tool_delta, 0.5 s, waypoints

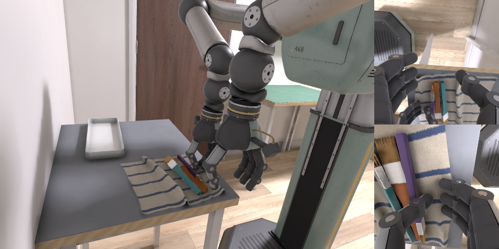R 75 361 600, -9 99 -5, 90 10 43, 9, tips 0 -14 145, 23 12 147, 0 12 146, -23 13 147. L 118 278 410, 0 100 1, -92 0 -38, 55, tips 0 37 145, 23 -36 146, 0 -36 146, -23 -36 146. Base. Camera 380, 3 36 93, 100 -9 0

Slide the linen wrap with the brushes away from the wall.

R499506499497500500513t500493500i500509500m500507500r500507500 L500500500501500500501t500500500i500499500m500499500r500499500 B500499500
